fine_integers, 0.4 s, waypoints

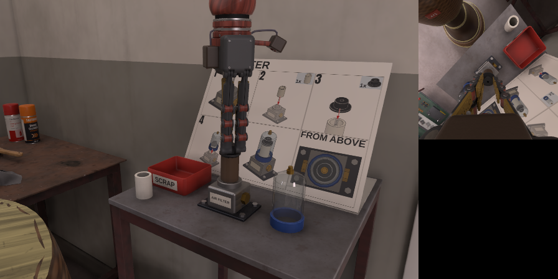R 505 121 137, 0 0 -100, 37 93 0, 24. Camera 154 -320 305, 54 79 -29, 82 -57 0
50522,12051,13690,5962,30836,1,2369

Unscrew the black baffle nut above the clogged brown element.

50484,12021,13710,-683,31413,-7,1386
